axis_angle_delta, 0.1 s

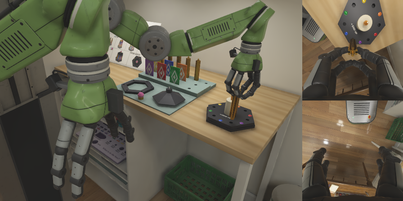R 362 -140 225, 0 0 -100, 0 100 0, 126, tips 18 -74 147, 18 74 147, -18 74 147, -18 -74 147. L 533 401 151, -1 0 -100, 72 69 0, 13, tips 18 14 145, 18 -15 145, -18 -5 141, -18 5 141. Base. Camera 586 -384 501, -40 79 -46, 89 45 1

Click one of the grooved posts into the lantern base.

right position: 0.0 0.0 0.0; rotation: 0.82 -0.57 -0.07 0.1
left position: 0.0 0.0 -0.2; rotation: 0.23 -0.97 0.05 0.4; gripper: 0.0; thumb: 0.0 -3.2 -2.0; index: 0.0 4.5 -3.2; middle: 0.0 3.3 -2.4; ring: 0.0 -3.3 -2.4
base: 0.0 0.0 0.0
